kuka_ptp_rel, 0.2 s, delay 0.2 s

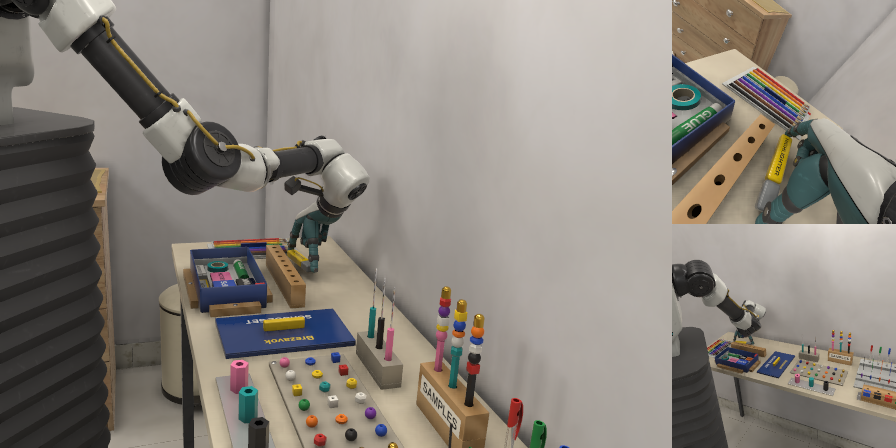R joints 19 31 67 65 -79 -63, 448 -378 29, -12 7 -99, 64 77 -2, 77, tips 15 -17 121, 21 107 123, 6 43 74, -10 41 66, -21 39 60. Torso joints 433. Base. Camera -666 -972 494, 87 41 -29, 44 -90 5

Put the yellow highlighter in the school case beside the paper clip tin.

PTP_REL {A1 -10.61, A2 8.00, A3 12.65, A4 10.62, A5 7.69, A6 12.16}
GRIP(61.9)
